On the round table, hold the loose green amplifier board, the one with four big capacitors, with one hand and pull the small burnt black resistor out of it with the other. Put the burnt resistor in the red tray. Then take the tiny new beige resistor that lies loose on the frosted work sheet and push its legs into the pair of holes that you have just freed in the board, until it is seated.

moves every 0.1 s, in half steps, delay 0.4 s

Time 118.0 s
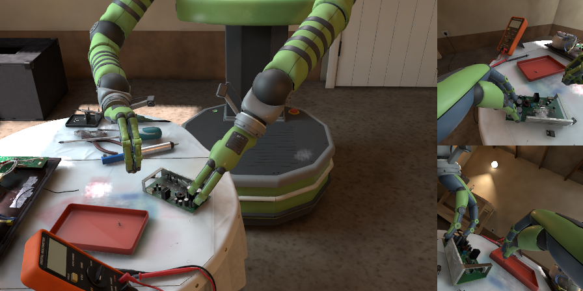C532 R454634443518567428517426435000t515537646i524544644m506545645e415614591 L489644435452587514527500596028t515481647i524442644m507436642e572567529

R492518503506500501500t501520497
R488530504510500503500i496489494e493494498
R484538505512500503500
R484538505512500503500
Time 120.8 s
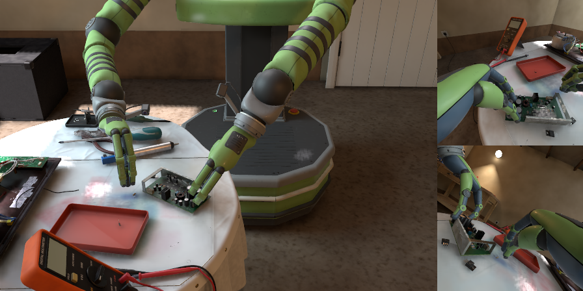C532 R450644444517574435519433428000t515538645i524546644m505546644e412610590 L489643435452587514528500596028t514481647i522442644m507435642e572567529

Ri499498499
Lt503473499i498521491m500504499
Rt500499500i499498500
hold
hold
Rt500501500
Ri499498499
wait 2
Rt500502499m500498499
hold
Ri500498499
Rt499500500
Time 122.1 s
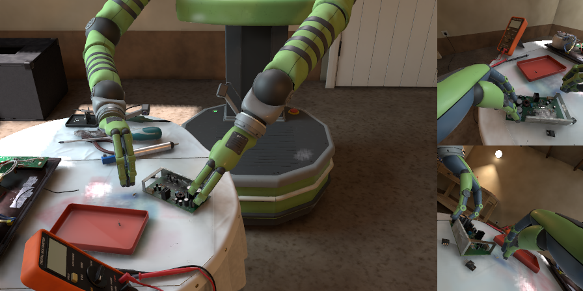C532 R450644444517574435519433428000t515538645i524546645m505546644e412610590 L489644435452587514527500596028t515481647i524442644m507435642e572567529

Ri500498499m500499500
hold
Rt500502499i499498499m500499499
hold
hold
Rt500500499
hold
hold
Rt500499500
hold
hold
Rt500501499
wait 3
Rt499499500
hold
hold
Rt500501499
Rt500502499
hold
Rt500500499
Rt500499500
hold
hold
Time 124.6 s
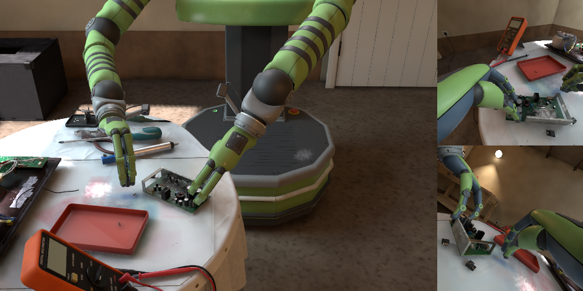C532 R450644444517574435519433428000t514538645i524546644m505546644e412610590 L489644435452587514527500596028t515481647i524442644m507435642e572567529

Rt500501499
hold
hold
Rt500499500
hold
Ri500498499
Rt500501499
hold
hold
Rt499499500
hold
hold
Rt500501499i499498499
Rt500502499i499498499
Rt500501499
hold
Rt500499500
hold
hold
Rt500501499
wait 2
Rt500499500
hold
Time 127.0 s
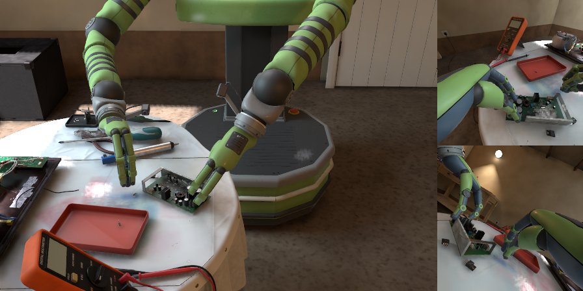C532 R450644444517574435519433428000t514537645i524546644m505546644e412610590 L489644435452587514527500596028t515481647i524442644m507435642e572567529

hold
Rt500501499
hold
hold
hold
Rt499499500
Ri499498500
hold
Rt500501499i499498499
hold
hold
Rt500500499
Rt500499499
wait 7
Ri500498500m500499500
hold
Rt499498499
Ri499499499
hold
hold
Ri500498499
hold
hold
hold
hold
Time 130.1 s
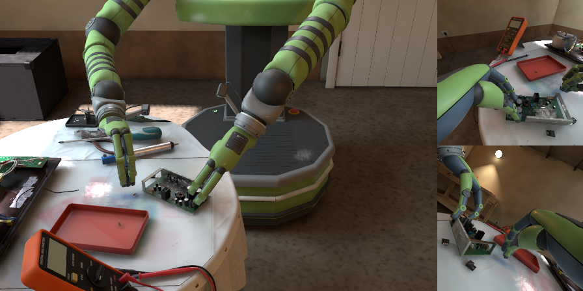C532 R450644444517574435519433428000t514538645i524546644m505547645e412610590 L489644435452587514527500596028t515481647i524442644m507435642e572567529

hold
Ri499498499
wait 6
R503490498515504504500
R504484495532508506500t499495500i499501500m500502500
R506474491546510508500t499490500i500505500m500506500
R507474492554512510500t499489500i500507500m500508500e474404425
R506470491557514510500t500491500i500506500e475380409
R503472490557518510500e490380406
R504474489553526508500m500500499 Lt501473499m500505498
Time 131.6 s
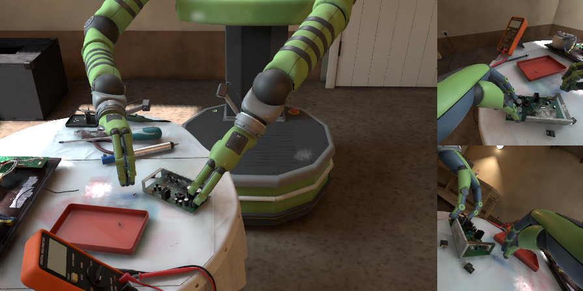C532 R450643443512585449517447417000t514534646i524549644m506550644e411607585 L489644435452587514527500596028t515481647i524442644m507435642e572567529

R506476491548534504500t500497500
R507482490536544501500t500498500
R508488491524552499500
R508494491516556498500e540474450
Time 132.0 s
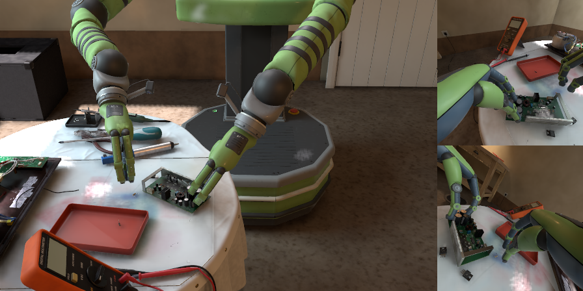C532 R450640443504597474511474404009t514530646i524554644m506554644e408588571 L489644435452587514527500596028t515481647i524442644m507435642e572567529

R508496491510558497500t501500500m501500500e535458449
R507496490507560500500e538454450
R508496491504560499500e542454449
R508496491504560499500e549460449
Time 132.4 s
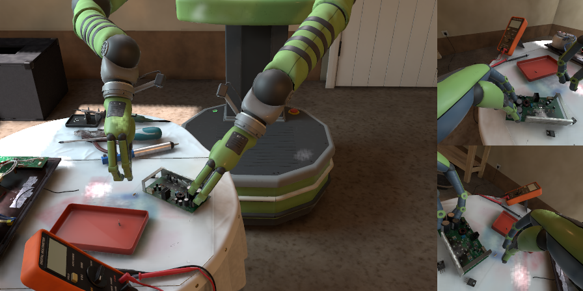C532 R451638443500600491484492402010t514529646i524554644m505554644e415582561 L489644435452587514527500596028t515481647i524442644m507435642e572567529

R507498492504560499500e556468451
R507498492506556498500e560466450
R507498492504552499500e559470459
R505496494504544499500
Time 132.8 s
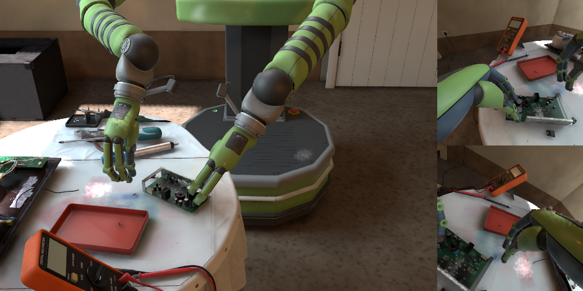C532 R452638441499600495451496413010t515529646i524554644m506554644e421575553 L489644435452587514527499596028t515481647i524442644m507435642e572567529

R505496496504538499500
R503496498503524500500
hold
hold
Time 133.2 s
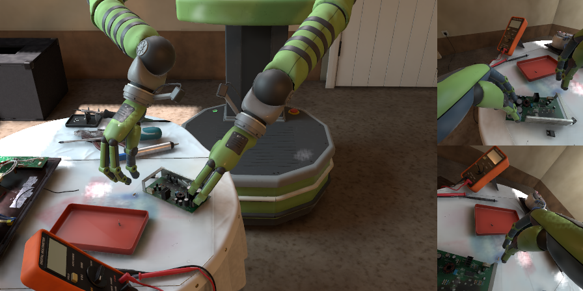C532 R453638440500600499425499434010t515529646i524554644m506554644e431570546 L489644435452587514527500596028t515481647i524442644m507435642e572567529

R501498502500502500500
hold
hold
hold
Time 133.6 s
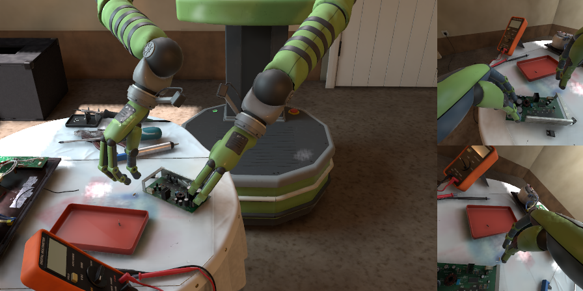C532 R453638439500600500420499440010t515529646i524554644m506554644e435569543 L489644435452587514527500596028t515481647i524442644m507435642e572567529

Re502506499 L502508506e500510500
Re500510500 Le506510498
Re499514498 Le511512494
R500496500e496516498 Le514512492
Re496520498 Le517514493
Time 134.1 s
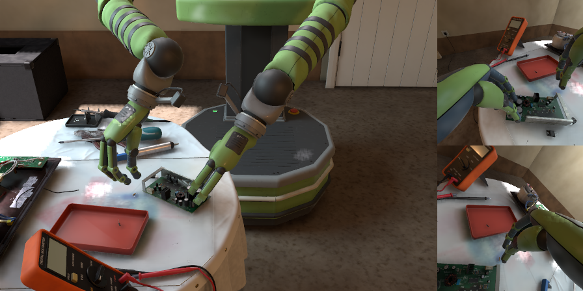C532 R453638439500600500419500441010t515529646i524554644m506554644e435569543 L489644435452587514527500596028t515481647i524442644m507435642e573567529

Re495522496 L501506504e517516493
Re495526496 Le517518493
Re495528496 Le517518493
Re496528498 Le515520494
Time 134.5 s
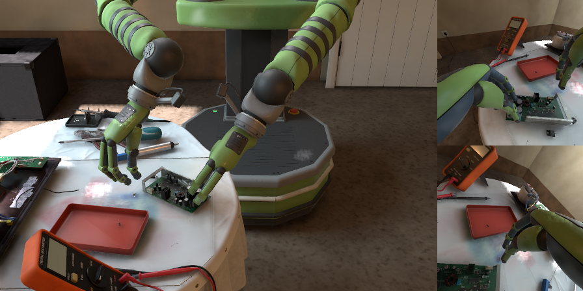C532 R453638439500600500419500441010t515529646i524554644m506554644e434572543 L489644435452587514527500596028t515481647i524442644m507435642e575567527

Re496526498 L501508504e514520495
Re498524497 Le510522497
R501498502e499524498 Le510522497
Re500522497 Le507522500
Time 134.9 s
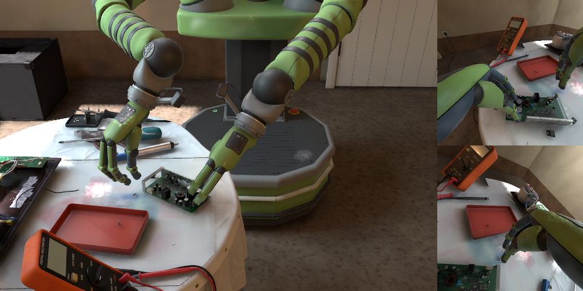C532 R453638439500600500419500441010t515529646i524554644m506554644e432576543 L489644435452587514527500596028t515481647i524442644m507435642e578569526

hold
Re502514499 L501510504e504518499
hold
hold
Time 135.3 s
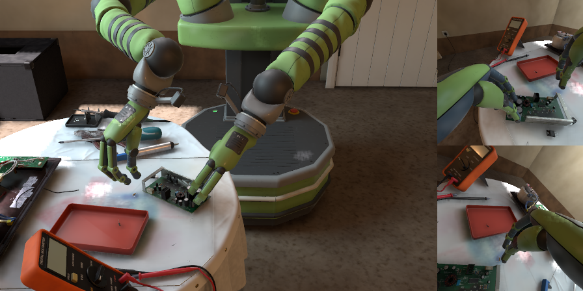C532 R454638439500600500419500441010t515529646i524554644m506554644e432580543 L489644435452587514527500596028t515481647i524442644m507435642e580571525

hold
R501500502
hold
hold
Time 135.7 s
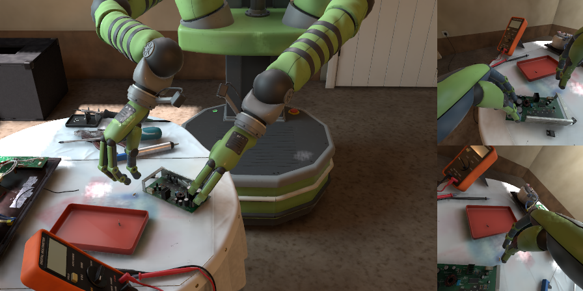C532 R453638439500600500419500441010t515529646i524554644m506554644e431582543 L489644435452587514527500596028t515481647i524442644m507435642e581572525

hold
R501502502500516500500
R501504502500532500500
R501506502501544502500
R501508502500548503500
R501508502500550503500
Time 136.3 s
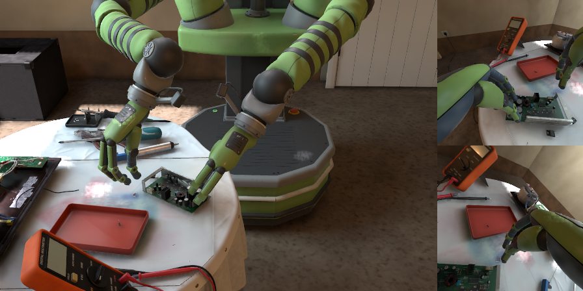C532 R453638439500600500418500442010t515529646i524554644m506554644e432582542 L489644435452587514527500596028t515481647i524442644m507435642e581572525

R501508502500552503500
R501506502501550502500
R501508502501548502500
R501512502501542502500
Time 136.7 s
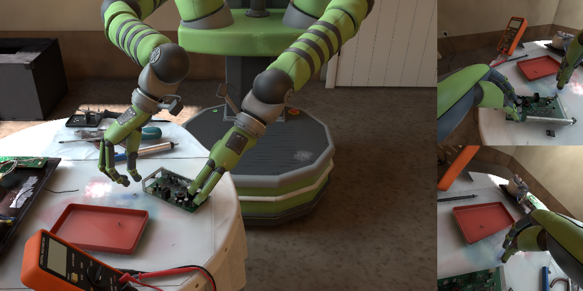C532 R453640439499600500406499466010t515529646i524554644m506554644e441581538 L489644435452587514527500596028t515481647i524442644m507435642e581572525

R501520502501536502500
R500526503500524503500
R500526503
R500520503
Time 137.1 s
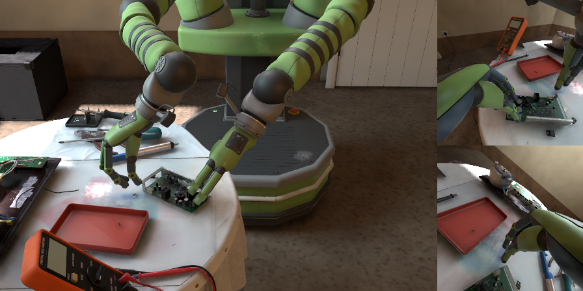C532 R453641439499600501400499494010t515529646i524554644m506554644e455581534 L489644435452587514527500596028t515481647i524442644m507435642e581572525

hold
R500502503500500500500
hold
hold
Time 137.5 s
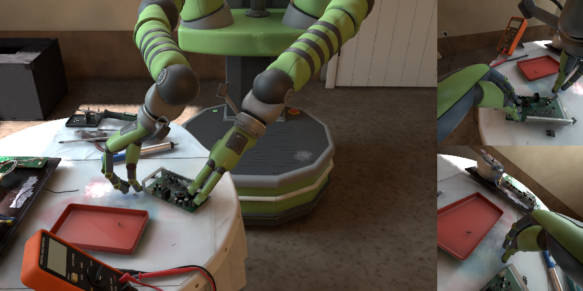C532 R453646439498600501400498504010t515529646i524554644m506554644e463582533 L489644435452587514527500596028t515481647i524442644m507435642e581572525

Lt502473499
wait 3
R499504506
R499510506
R499512506
R502512503
